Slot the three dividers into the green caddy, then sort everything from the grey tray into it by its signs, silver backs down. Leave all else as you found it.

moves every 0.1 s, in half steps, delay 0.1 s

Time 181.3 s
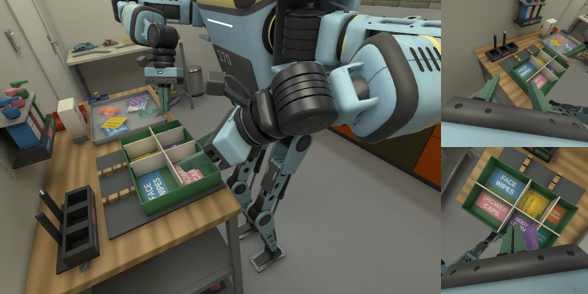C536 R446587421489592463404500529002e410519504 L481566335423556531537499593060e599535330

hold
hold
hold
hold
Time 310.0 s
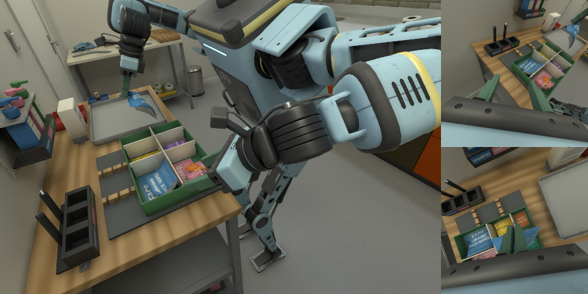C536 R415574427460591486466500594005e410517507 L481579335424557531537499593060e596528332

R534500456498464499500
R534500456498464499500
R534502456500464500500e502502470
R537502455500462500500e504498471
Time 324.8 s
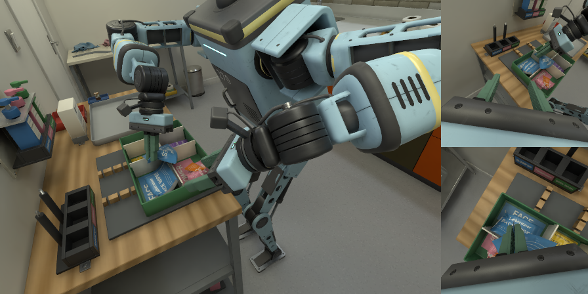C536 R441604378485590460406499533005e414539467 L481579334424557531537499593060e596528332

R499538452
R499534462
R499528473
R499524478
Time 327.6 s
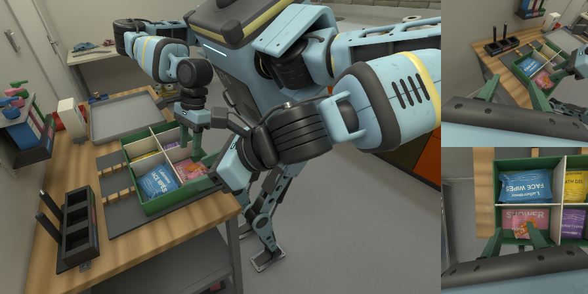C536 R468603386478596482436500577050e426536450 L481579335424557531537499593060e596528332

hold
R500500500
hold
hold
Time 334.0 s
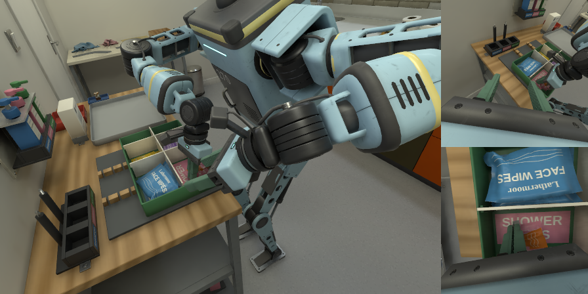C536 R465626383479596483439500579002e428550447 L481579334424557531537499593060e596528332

R492438508
R490424509
R489418510
R489412510
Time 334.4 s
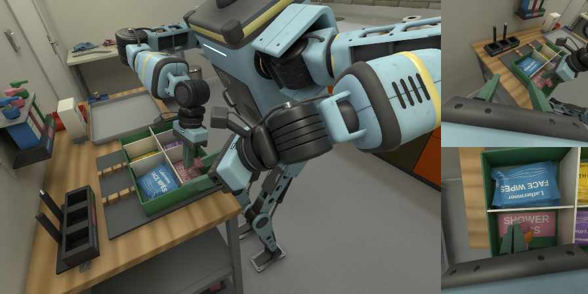C536 R464612384479596483439500579002e426542450 L481579334424557531537499593060e596528332

R486414511
R479416517
R466420527
R448442543499500502500
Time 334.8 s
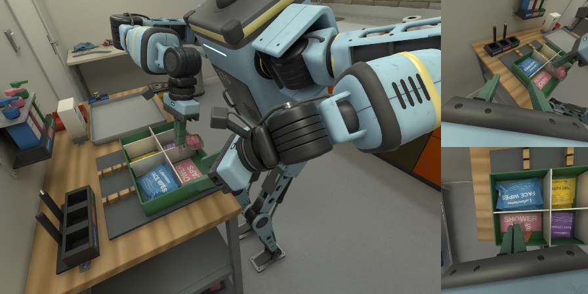C536 R460593387479596483439500579002e423532455 L481579334424557531537499593060e596528332

R431464557498500504500
R420482568498500504500e453484593
R417496571497500503500
R417502571497500503500
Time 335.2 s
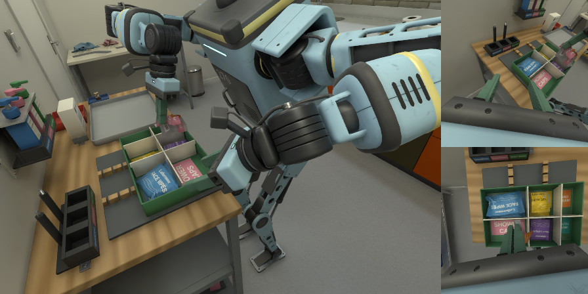C536 R446584399477596482438500579002e414526472 L481579335424557531537499593060e596528332

R418502569498500504500
R416500568498500505500
R421500566
R438500552498500504500
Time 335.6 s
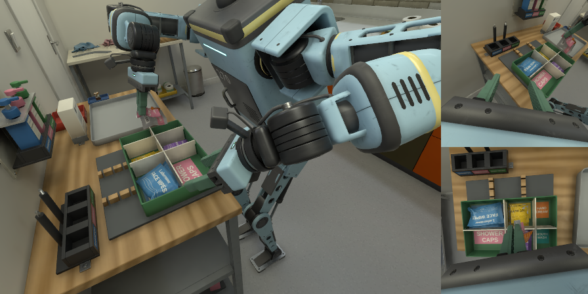C536 R428584415474594479438501579002e407529495 L481579334424557531537499593060e596528332

R459500534e497502551
R480500515e500496524
R496498505
hold
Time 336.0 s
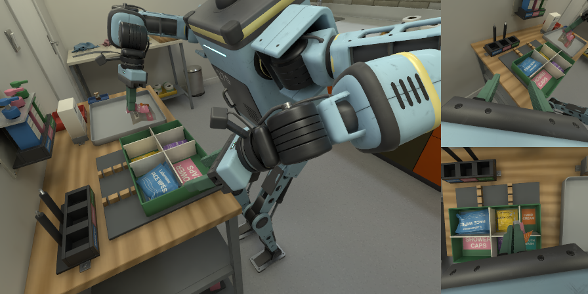C536 R418584423473594478438500579002e406530507 L481579335424557531537499593060e596528332

hold
hold
hold
hold
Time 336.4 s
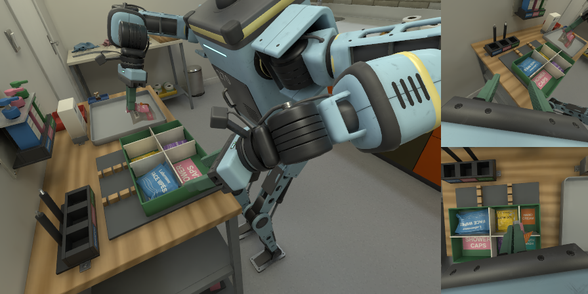C536 R418584424473594478438500579002e406529507 L481579335424557531537499593060e596528333

hold
hold
hold
hold
hold
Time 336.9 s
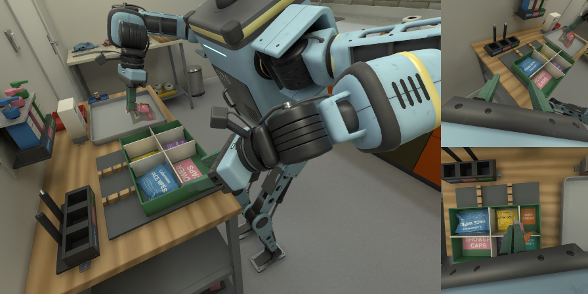C536 R418584424473594478438500579002e406530507 L481579335424557531537499593060e596528332

hold
hold
hold
hold
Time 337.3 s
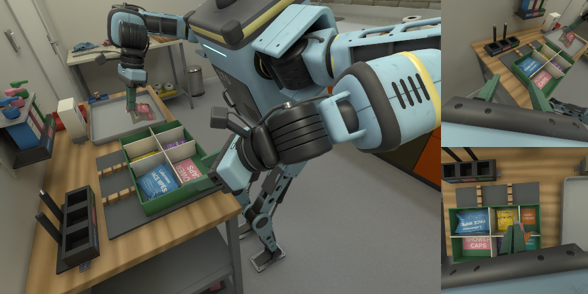C536 R418584424473594478438500579002e406530507 L481579335424557531537499593060e596528332

hold
hold
hold
hold
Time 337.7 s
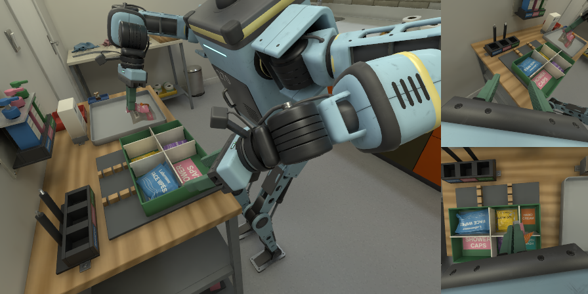C536 R418584424473594478438500579002e406530507 L481579335424557531537499593060e596528332

hold
hold
hold
hold
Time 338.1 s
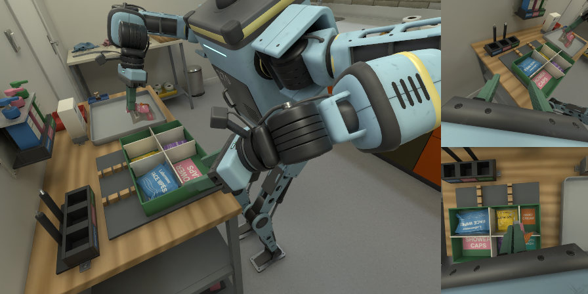C536 R418584424473594478438500579002e406530507 L481579335424557531537499593060e596528332

hold
hold
hold
hold
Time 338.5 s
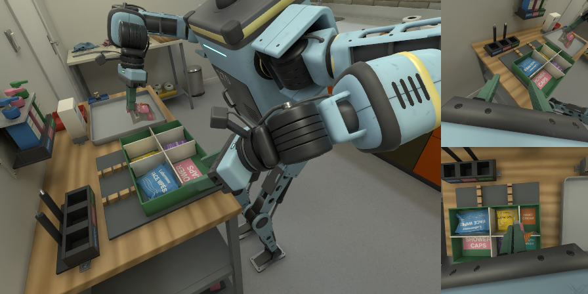C536 R418584424473594478438500579002e406530507 L481579335424557531537499593060e596528332

hold
hold
hold
hold
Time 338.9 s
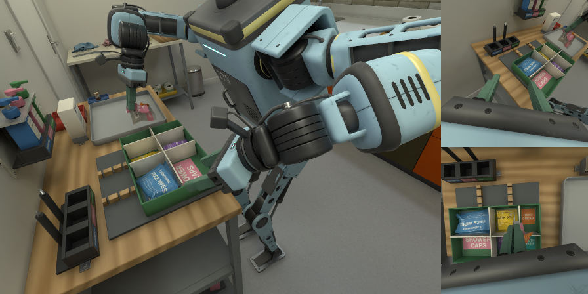C536 R418584424473594478438500579002e406530507 L481579335424557531537499593060e596528332

hold
hold
hold
hold
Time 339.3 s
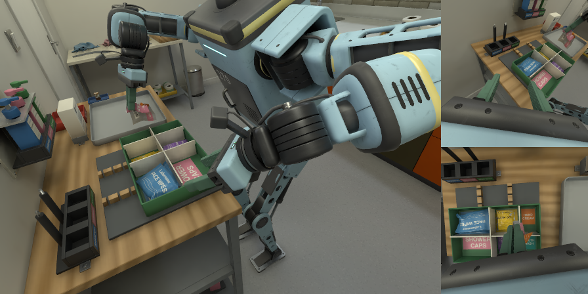C536 R418584424473594478438500579002e406530507 L481579335424557531537499593060e596528332

hold
hold
hold
hold
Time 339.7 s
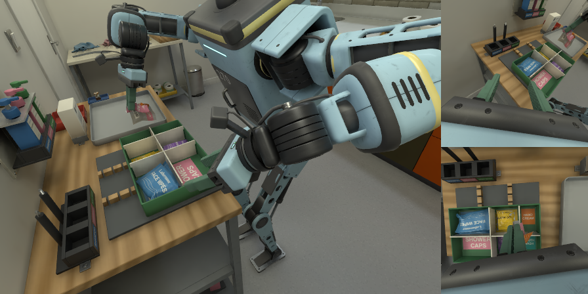C536 R418584424473594478438500579002e406530507 L481579335424557531537499593060e596528332

hold
hold
hold
hold
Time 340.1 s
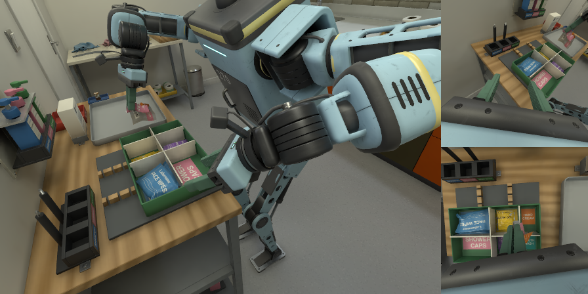C536 R418584424473594478438500579002e406530507 L481579335424557531537499593060e596528332

hold
hold
hold
hold
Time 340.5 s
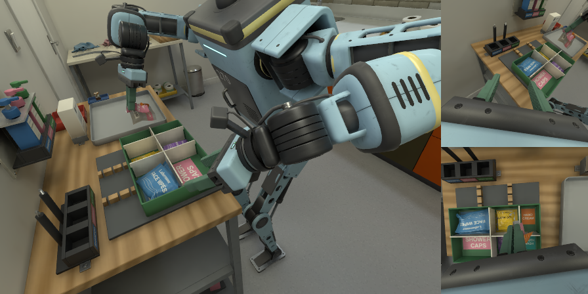C536 R418584424473594478438500579002e406530507 L481579335424557531537499593060e596528332

hold
hold
R500500500500492500500 L486502516501502503500
R500498500499484502500 L472502534501506503495
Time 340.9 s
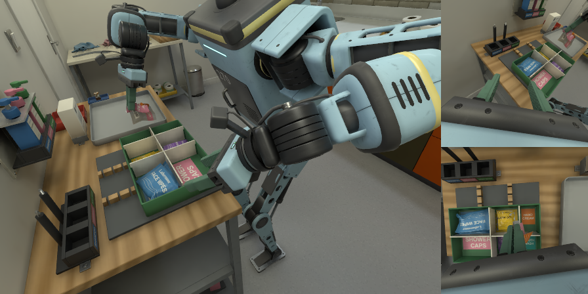C536 R418584424473594478438500578002e406530507 L481579335423556531537499593060e596528332

R499496502497474501500 L454504554503512503500
R499496502498468499500 L441508570504514506497
R500496504498464499500 L435508579504514506500
R501496503497462501500 L435506579504514506496
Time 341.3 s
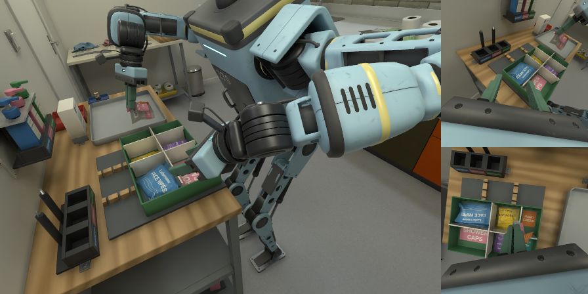C536 R418583424478593472423501563002e406531511 L470580348425553539545498589052e587531325

R501496503499464502500 L437506579506514507500
R501496503500464500500 L435508579506516507497
R501496503498464499500e503502523 L434506576504514506500
R500496504498462499500 L433506578504514506497
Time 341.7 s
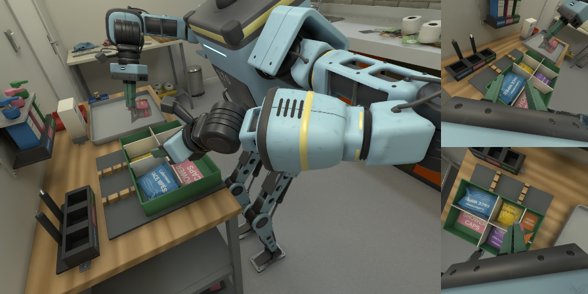C536 R418582425486593466408500539002e406533517 L455582366428548550556497583045e570546314

R499494506499462502500 L433506578504514506500e393612495
R501496507500464500500 L435508579504514506496e390592507
R502494505500464500500 L434506580504514506500e390580517
R503496503500462500500 L435508579504514506497
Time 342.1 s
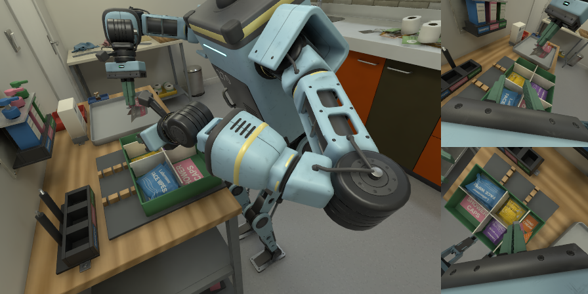C536 R419581426496593463401500512002e406534521 L441583383432543559564497576038e547572312

R502496505500462500500 L435506579504516506500
R501498507500464500500 L438508578506516507496
R499494506500464500500 L438506578506514507500
R502496505500462500500 L443506571504512506500
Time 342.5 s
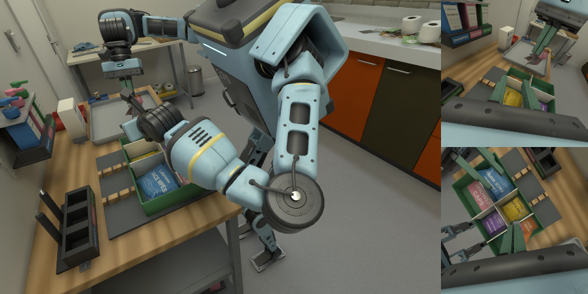C536 R419580427506593464401500484002e406537523 L426585401437537568573498568031e523586320

R502496505500462500500 L454504554502510505500
R501496507499462502500 L471504536501508503500
R501496507501464503500 L486502518
R503496508502464501500
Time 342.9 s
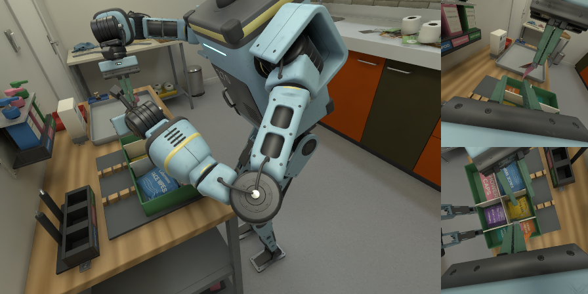C536 R419579429516593467410499456002e406539523 L417586412442535573578499563031e509591328

R501494507502462501500
R499496506501462503500
R499496506501464503500
R500496509502466501500
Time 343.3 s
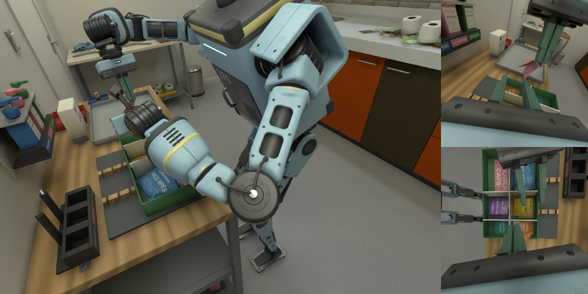C536 R419578430523594474426499432002e406540521 L417586412442535573578499563031e508592328

R501498507502474501500e499496493
R500498504502482501500 Le500496496
R499498502
R500498500500498500500
